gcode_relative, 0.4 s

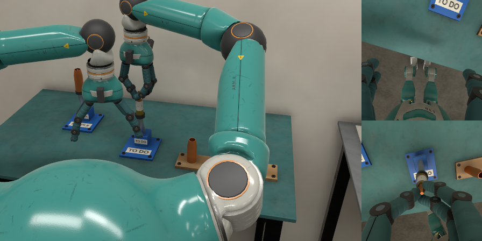R 561 -63 1020, 0 1 -100, -41 -91 -1, 0, tips 0 -9 145, 12 9 147, -12 1 144. L 409 6 993, 0 0 -100, 0 -100 0, 126, tips 0 75 145, 12 -74 147, -12 -74 147. Base. Camera -417 -122 1502, 86 -5 -50, -5 -100 1

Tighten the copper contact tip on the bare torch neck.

T1 G91 G1 X4.0 Y2.1 Z0.0 A-0.4 B0.1 C-51.3 S0.5
T1 M100 (index) 0.0 -1.4 -1.4
